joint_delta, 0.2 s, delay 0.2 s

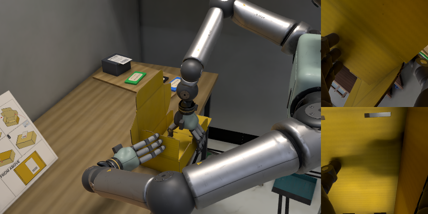R joints 112 15 -128 111 -52 8 6, 461 -72 19, 1 0 -100, -100 6 -1, 105, tips 0 -61 145, 23 61 147, 0 61 146, -23 61 147. L joints 76 42 -107 71 -7 75 2, 550 86 102, -31 -94 -12, 78 -19 -59, 101, tips 0 61 145, 23 -58 147, 0 -58 147, -23 -57 146. Torso joints 689. Base. Camera 201 864 799, 30 -79 -54, -94 -35 -2

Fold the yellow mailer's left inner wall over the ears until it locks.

R491498497484501522489484t500509502i500500500m500500500r500500500 L505508496517498492498498t500498500i500501500m500500500r500499501 B500500500
